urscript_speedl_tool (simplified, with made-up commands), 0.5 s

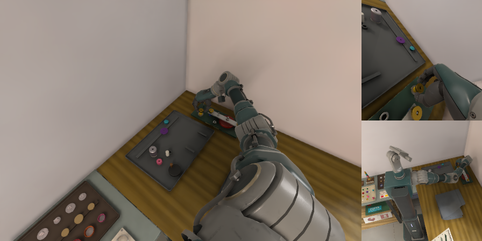R 111 625 638, 0 100 2, -97 -1 24, 24, tips 15 26 124, 24 63 126, 7 65 125, -10 40 66, -21 39 59. Base. Head -46 48. Camera 683, 0 75 67, 100 0 0

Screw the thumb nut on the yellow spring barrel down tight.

speedl(in_tool([0.000, 0.002, 0.002, 0.01, 0.00, 0.45]), a=5)
rq_move(242)
set_thumb([0.002, 0.030, -0.006])
set_index([-0.001, -0.006, -0.003])
set_middle([-0.002, -0.005, -0.003])
set_ring([0.000, 0.000, -0.008])
set_little([0.002, 0.000, -0.005])
set_base([0.000, 0.000, 0.000])
set_head([0.00, 0.00])
